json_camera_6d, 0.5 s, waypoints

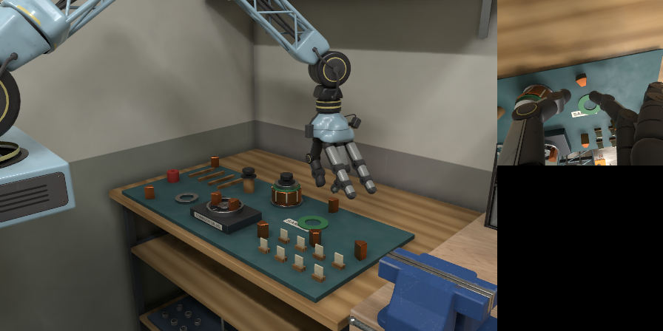R 198 40 1125, 4 96 28, 48 22 -85, 32, tips 0 -29 176, 30 120 161, 0 27 178, -30 120 161. Camera 497, -3 -95 -32
{"arm": {"position": [0.198, 0.040, 1.125], "rotation": [0.874, -0.167, 0.457, 0.485, 0.222, -0.846], "gripper": 0.032, "thumb": [0.000, -0.029, 0.176], "index": [0.030, 0.120, 0.161], "middle": [0.000, 0.027, 0.178], "ring": [-0.030, 0.120, 0.161]}}

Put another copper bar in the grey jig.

{"arm": {"position": [0.213, 0.052, 1.132], "rotation": [0.879, -0.172, 0.444, 0.474, 0.222, -0.852], "gripper": 0.032, "thumb": [0.000, -0.029, 0.176], "index": [0.030, 0.123, 0.158], "middle": [0.000, 0.027, 0.178], "ring": [-0.030, 0.123, 0.158]}}
